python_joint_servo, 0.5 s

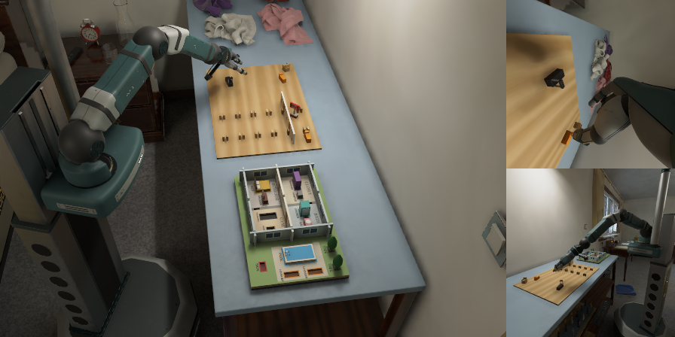R joints -73 63 67 -6 -60, 313 753 115, 64 32 -70, -45 90 0, 36, tips 15 12 124, 15 82 126, 6 43 74. Torso joints 668. Base. Camera 681 -810 1214, -14 68 -72, 98 20 0
arm.servo_j([-1.273, 1.107, 1.161, -0.111, -1.040])
arm.gripper.move(0.036)
arm.move_thumb(0.015, 0.012, 0.124)
arm.move_index(0.015, 0.082, 0.126)
arm.move_middle(0.006, 0.043, 0.074)
torso.move(0.668)
base.move(0.000, 0.000, 0.000)

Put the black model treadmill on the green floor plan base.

arm.servo_j([-1.271, 1.108, 1.161, -0.113, -1.041])
arm.move_index(0.016, 0.082, 0.126)
arm.move_middle(0.006, 0.044, 0.074)
base.move(0.000, 0.000, 0.085)
